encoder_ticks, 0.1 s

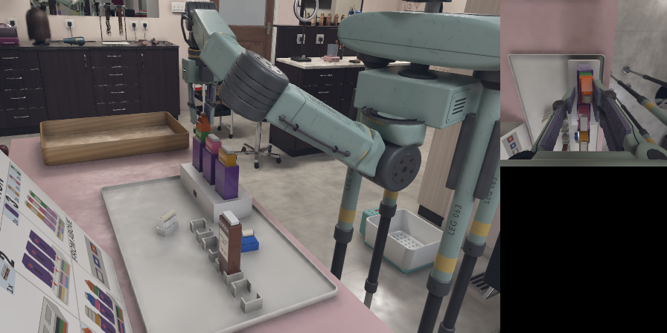R joints 14 117 74 95 61 102 -11, 399 -438 1054, 0 0 -100, -96 27 0, 29. Torso joints 618. Base. Camera 978 371 1343, -63 -67 -40, -74 67 5
2211,3376,2887,3125,2744,3209,1928,29,618,0,0,2048

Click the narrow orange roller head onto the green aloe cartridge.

2211,3376,2889,3126,2744,3209,1928,32,618,0,0,2048
